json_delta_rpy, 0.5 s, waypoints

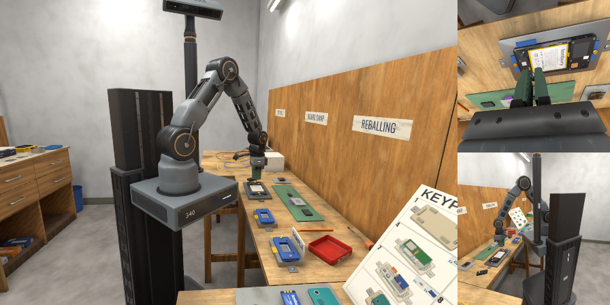R 124 399 95, 0 2 -100, -72 70 1, 8. Base. Camera 678 -438 434, -64 73 -22, 75 66 1

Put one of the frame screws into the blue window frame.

{"arm": {"position": {"x": 131.7, "y": -141.2, "z": -14.9}, "rotation": {"roll": -0.8, "pitch": -0.4, "yaw": 36.3}, "grip": 0.06}, "base": {"forward": 0.3, "left": 0.0, "turn_left": 0.0}}
